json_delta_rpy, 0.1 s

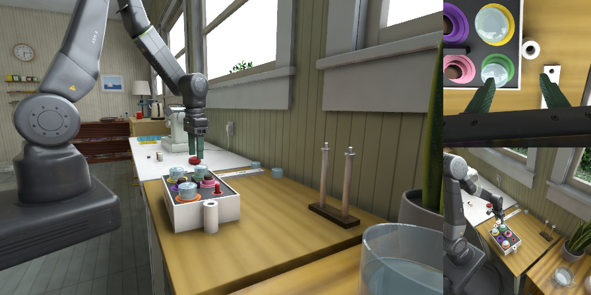R 448 -49 137, 0 0 -100, 25 97 0, 65. Base. Camera 13 -668 298, 65 73 -19, 74 -67 -1

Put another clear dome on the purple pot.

{"arm": {"position": {"x": 23.3, "y": 2.5, "z": -2.8}, "rotation": {"roll": 0.0, "pitch": 0.1, "yaw": 1.6}}}
